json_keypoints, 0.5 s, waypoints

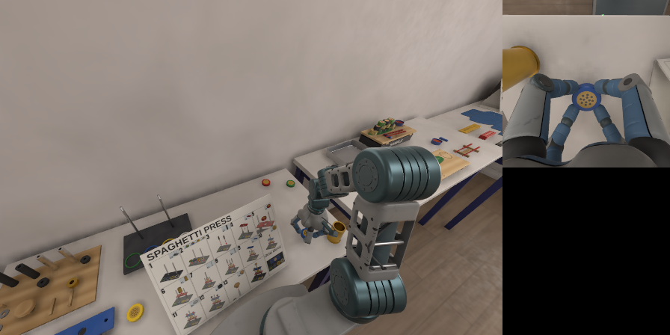R 311 -258 53, 0 0 -100, 68 74 0, 41, tips 0 -29 157, 30 0 157, 0 31 157, -30 0 157. Base. Camera 18 128 761, 70 -32 -64, -41 -91 0
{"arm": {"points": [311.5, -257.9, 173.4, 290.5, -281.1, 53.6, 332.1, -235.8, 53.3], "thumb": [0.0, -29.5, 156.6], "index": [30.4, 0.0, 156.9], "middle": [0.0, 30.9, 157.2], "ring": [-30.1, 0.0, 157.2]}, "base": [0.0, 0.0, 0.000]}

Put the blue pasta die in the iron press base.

{"arm": {"points": [300.6, -182.5, 321.3, 284.4, -200.0, 201.4, 316.1, -165.6, 201.2], "thumb": [0.0, -18.0, 152.2], "index": [11.5, 0.0, 148.8], "middle": [0.0, 12.5, 149.3], "ring": [-9.8, 0.0, 148.5]}}
